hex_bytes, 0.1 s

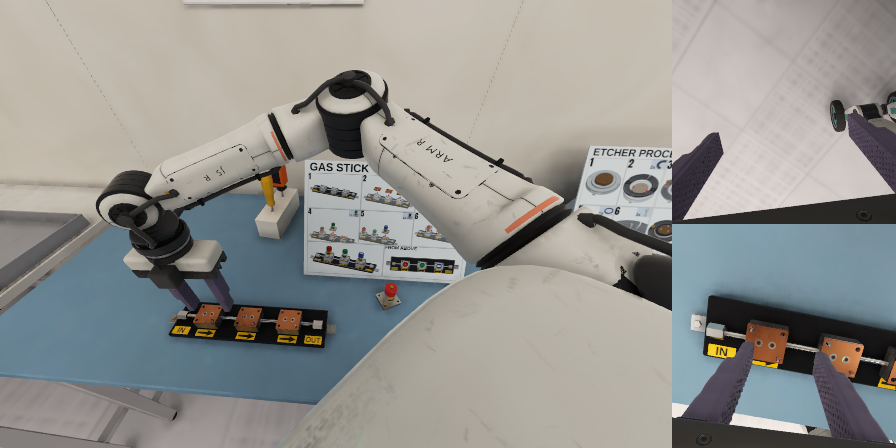R -258 427 238, 0 100 0, 100 0 -2, 61. L -547 161 -220, 0 100 0, 75 0 66, 128. Base. Head -41 41. Camera 1370, 0 66 75, 100 0 0

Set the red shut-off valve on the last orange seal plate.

8269137DE8068027B57BD800800800800800800000800800800800800
